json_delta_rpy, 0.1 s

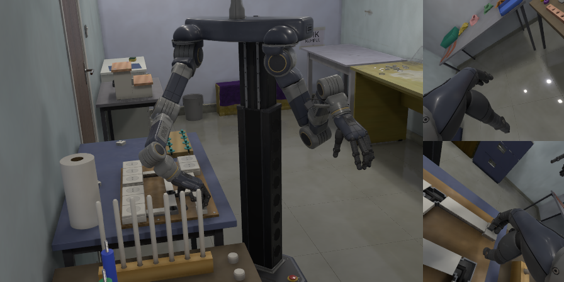R 473 85 40, -2 3 -100, -70 72 4, 39, tips 15 19 125, 24 73 124, 6 73 124, -10 40 66, -21 39 60. L 265 537 216, 0 0 -100, -50 -87 0, 96, tips 15 12 123, 21 -106 124, 4 -106 125, -13 -107 122, -28 -104 102. Base. Camera 1607 1015 772, -76 -56 -33, -58 81 -6

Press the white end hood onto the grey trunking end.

{"right": {"position": {"x": 0.1, "y": -0.1, "z": 3.0}, "grip": 0.48, "index": {"index_x": -0.5, "index_y": 1.0, "index_z": 0.5}, "middle": {"middle_x": 0.0, "middle_y": 1.6, "middle_z": 0.1}}}
